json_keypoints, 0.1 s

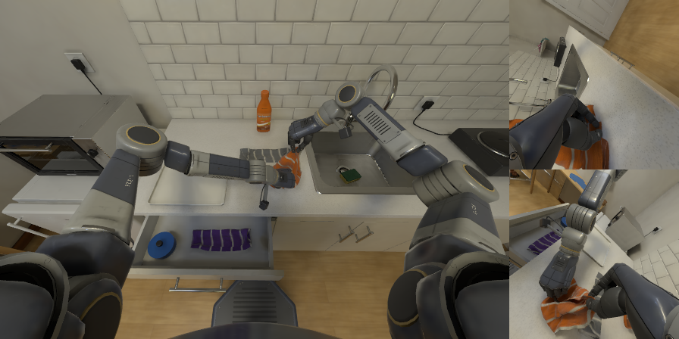R 559 -154 1088, 8 0 -100, 1 100 0, 0, tips 15 38 125, 16 52 126, 6 45 63, -10 43 56, -22 42 51. L 508 -119 925, 43 -1 -90, 1 100 0, 0, tips 15 -37 124, 16 -56 125, 6 -43 74, -10 -41 66, -22 -39 60. Base. Head 0 52. Camera 110 -1 1540, 62 0 -78, 0 -100 0
{"right": {"points": [549.7, -154.4, 1208.1, 559.3, -164.2, 1088.5, 559.5, -144.2, 1088.5], "thumb": [14.5, 38.1, 124.7], "index": [16.4, 52.3, 125.8], "middle": [6.5, 45.0, 62.9], "ring": [-10.1, 42.7, 55.7], "little": [-21.8, 41.6, 50.8]}, "left": {"points": [455.5, -118.1, 1033.4, 507.6, -108.8, 925.2, 507.4, -128.8, 925.2], "thumb": [15.2, -37.4, 124.3], "index": [16.3, -55.8, 125.5], "middle": [6.2, -43.4, 74.1], "ring": [-10.2, -40.5, 65.8], "little": [-21.6, -39.3, 59.6]}, "base": [0.0, 0.0, 0.000], "head": [-0.001, 0.900]}

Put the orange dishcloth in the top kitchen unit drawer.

{"right": {"points": [548.1, -155.3, 1206.3, 557.7, -165.2, 1086.6, 557.9, -145.1, 1086.7], "thumb": [17.5, 59.9, 116.0], "index": [21.3, 29.3, 115.1], "ring": [-10.3, 43.0, 55.3], "little": [-21.0, 40.7, 51.6]}, "left": {"points": [452.1, -116.3, 1031.7, 504.2, -106.4, 923.6, 504.0, -126.8, 923.5], "thumb": [15.5, -36.8, 124.3], "index": [16.3, -57.1, 125.6], "middle": [6.4, -43.5, 73.7], "ring": [-10.0, -40.5, 65.5], "little": [-21.1, -39.2, 59.1]}, "base": [0.1, 0.0, 0.000]}
